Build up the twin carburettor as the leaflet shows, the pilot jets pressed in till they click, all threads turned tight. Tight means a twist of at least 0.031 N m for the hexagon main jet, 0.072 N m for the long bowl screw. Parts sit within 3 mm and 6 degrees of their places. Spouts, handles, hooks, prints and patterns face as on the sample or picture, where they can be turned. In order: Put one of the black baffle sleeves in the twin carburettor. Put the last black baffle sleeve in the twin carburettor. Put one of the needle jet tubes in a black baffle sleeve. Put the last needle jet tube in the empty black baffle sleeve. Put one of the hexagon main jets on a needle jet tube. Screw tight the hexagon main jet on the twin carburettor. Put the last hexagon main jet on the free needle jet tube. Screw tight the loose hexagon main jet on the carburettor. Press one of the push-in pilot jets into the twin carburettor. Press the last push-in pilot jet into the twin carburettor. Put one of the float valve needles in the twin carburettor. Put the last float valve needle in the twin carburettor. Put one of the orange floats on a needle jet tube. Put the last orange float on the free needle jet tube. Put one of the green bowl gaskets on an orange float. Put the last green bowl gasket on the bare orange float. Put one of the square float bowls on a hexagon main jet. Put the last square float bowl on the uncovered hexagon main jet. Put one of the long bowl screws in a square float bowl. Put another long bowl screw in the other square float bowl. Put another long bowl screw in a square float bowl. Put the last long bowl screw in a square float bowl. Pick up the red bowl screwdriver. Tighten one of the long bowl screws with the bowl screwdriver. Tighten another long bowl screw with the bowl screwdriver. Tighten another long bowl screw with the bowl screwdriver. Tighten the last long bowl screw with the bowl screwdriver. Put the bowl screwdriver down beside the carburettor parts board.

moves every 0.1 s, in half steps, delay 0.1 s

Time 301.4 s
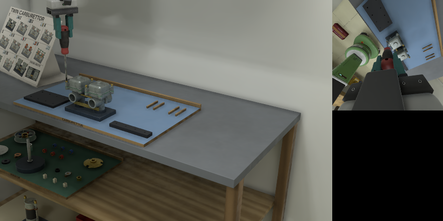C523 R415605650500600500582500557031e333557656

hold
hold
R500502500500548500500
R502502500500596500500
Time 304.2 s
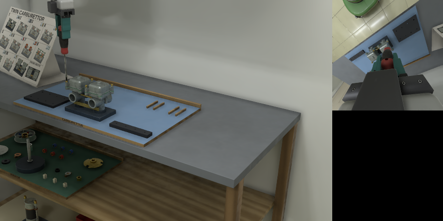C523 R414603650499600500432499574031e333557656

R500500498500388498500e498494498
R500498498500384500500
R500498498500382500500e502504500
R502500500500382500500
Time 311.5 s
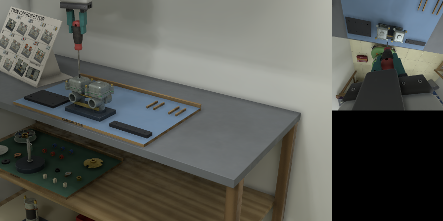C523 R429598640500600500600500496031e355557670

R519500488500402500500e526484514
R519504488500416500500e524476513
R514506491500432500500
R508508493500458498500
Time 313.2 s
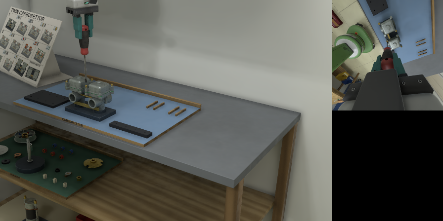C523 R434602638501600500573499568031e360555672

R500508500e500488500
R500508498
R498506498
R498506500
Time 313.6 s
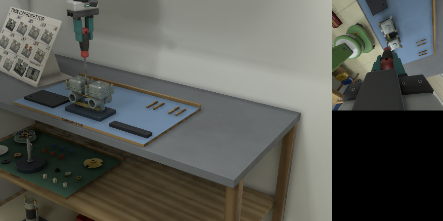C523 R434604637500600500573500568031e359554672

hold
hold
R502504500500548502500
R502504500500596502500e506510501
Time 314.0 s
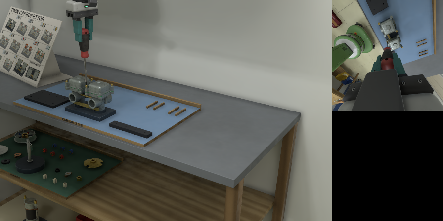C523 R434604637501600500575500566031e359554672

R502504500500618500500
R500504498500620500500
R500504498502620500500
R500502498502620500500
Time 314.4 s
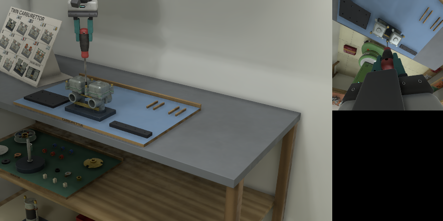C523 R434604637500600500599500488031e360555672

R500502498500620500500
R500502498500622500500e500508500
R500502498500622500500
R500502498500620500500
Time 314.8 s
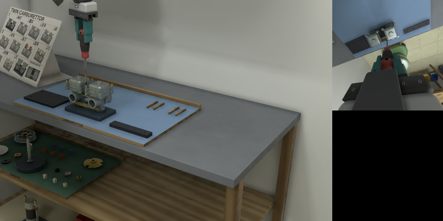C523 R434604637500600500554500416031e360555672

R500502498500620500500
R500502498500620500500
R500502498500620500500
R498502500500620500500
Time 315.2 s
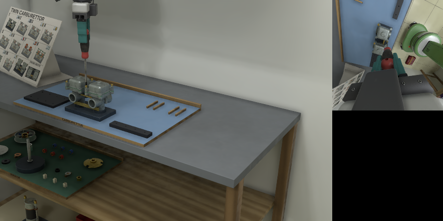C523 R434604637500600500471500404031e361554673

R498502500500620500500
R498502500500620500500
R498502500500622500500e498514498
R498502500500622500500
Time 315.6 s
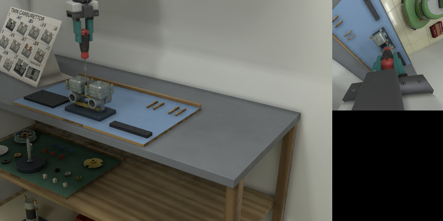C523 R434604637500600500408500460031e360555672

R500502500500620500500
R500502500500620500500
R500502500500620500500
R500502502498620500500e499508496
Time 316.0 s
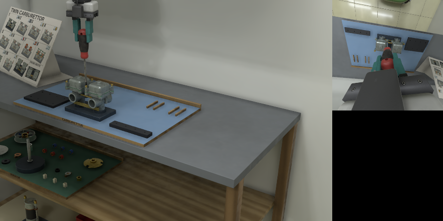C523 R434604637500600501411500545031e360554672

R500502502498620500500
R500500502500612500500
R500496500500572500500
R500490500500520500500
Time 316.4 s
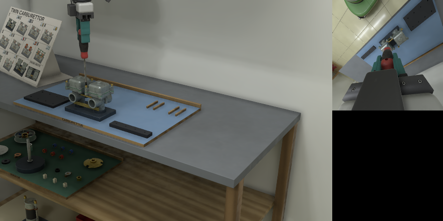C523 R434604637500600500474500597031e359555672

R500490498500456500500
R498496498500410500500
R500498498500388500500e502504500
R500498498500382500500
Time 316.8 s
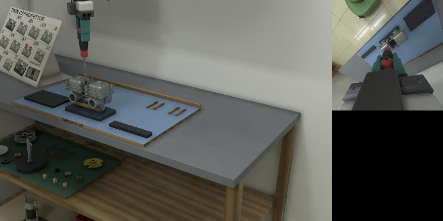C523 R434603637500600500437500578031e360555672

R500498498500382500500
R500500498500384500500e504496501
R500500498500382500500e502482502
R502500498500382500500
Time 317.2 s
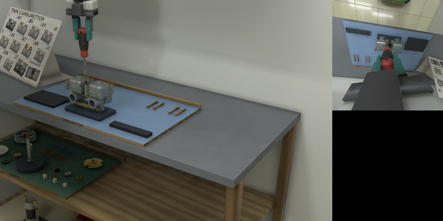C523 R434603637500600500400500493031e360555672

R502498500500382500500
R502498500500382500500e504506501
R500498500500382500500
R500500500500384500500
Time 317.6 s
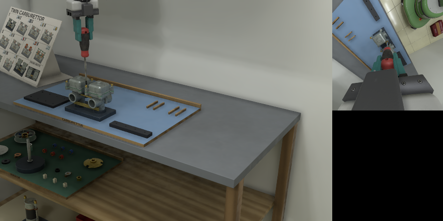C523 R434603637500600500432500427031e361556672

R502500500500384500500e500494502
R502498500500382500500e497482503
R502498500500382500500
R500500500500382500500
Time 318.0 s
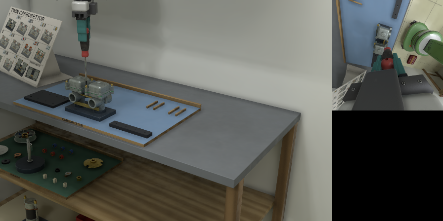C523 R434603637500600500510500401031e361554673

R500500500500382500500e500504500
R500498502500382500500
R500498502500382500500
R500500500500382500500e496494501
